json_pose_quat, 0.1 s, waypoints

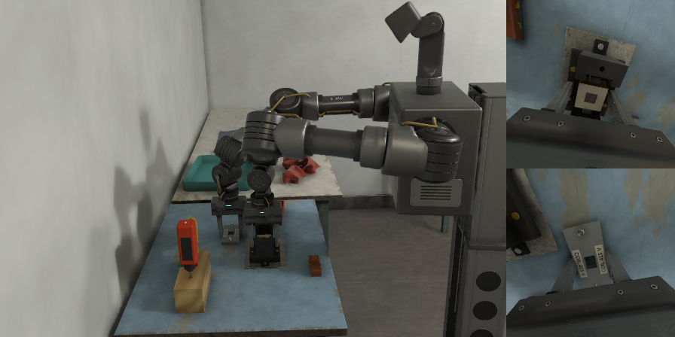R 621 -89 14, 0 0 -100, 99 16 0, 53. L 494 12 40, 0 0 -100, 99 16 0, 64. Base. Camera 258 1355 749, 18 -93 -33, -98 -17 -5
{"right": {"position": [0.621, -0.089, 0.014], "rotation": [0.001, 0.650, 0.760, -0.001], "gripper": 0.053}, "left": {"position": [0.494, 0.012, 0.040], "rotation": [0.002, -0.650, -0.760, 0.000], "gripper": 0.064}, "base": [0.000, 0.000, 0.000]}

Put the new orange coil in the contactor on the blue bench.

{"right": {"position": [0.619, -0.088, 0.018], "rotation": [-0.001, 0.645, 0.764, -0.002], "gripper": 0.043}, "left": {"position": [0.494, 0.012, 0.090], "rotation": [0.002, -0.649, -0.761, -0.001]}, "base": [0.000, 0.000, 0.001]}
